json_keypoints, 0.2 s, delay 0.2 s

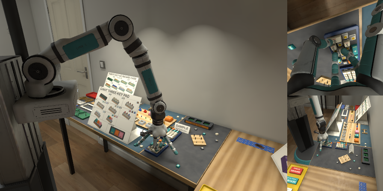R 554 -25 42, 0 0 -100, 60 80 0, 29, tips 0 -23 146, 111 -36 131, 14 19 147, -13 17 146, -110 -36 132. Base. Camera 255 -787 644, 26 90 -34, 96 -29 -2
{"arm": {"points": [553.5, -25.1, 162.3, 538.6, -44.4, 42.2, 568.4, -4.9, 42.3], "thumb": [0.0, -23.0, 146.3], "index": [110.6, -35.8, 131.3], "middle": [14.1, 19.2, 146.6], "ring": [-12.8, 17.2, 146.4], "little": [-110.0, -35.5, 131.9]}, "base": [0.0, 0.0, 0.000]}

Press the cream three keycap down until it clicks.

{"arm": {"points": [553.8, -25.2, 171.5, 539.5, -43.7, 51.5, 568.2, -5.7, 51.6], "thumb": [0.0, -21.6, 146.7], "index": [113.1, -36.8, 128.7], "middle": [13.2, 17.6, 146.8], "ring": [-12.4, 17.2, 146.4], "little": [-113.0, -36.4, 128.7]}, "base": [0.1, 0.2, 0.000]}
